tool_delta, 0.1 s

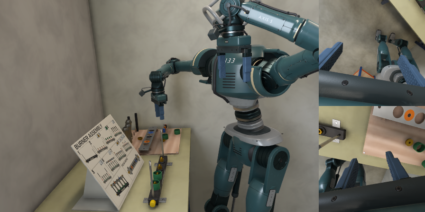R -32 411 1467, 0 100 0, -34 0 94, 54. L 221 140 894, 0 100 0, -39 0 92, 110. Base. Camera 615, -2 24 97, 100 8 0

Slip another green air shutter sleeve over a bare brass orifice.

R480548520499500494500 L500500500500500500500
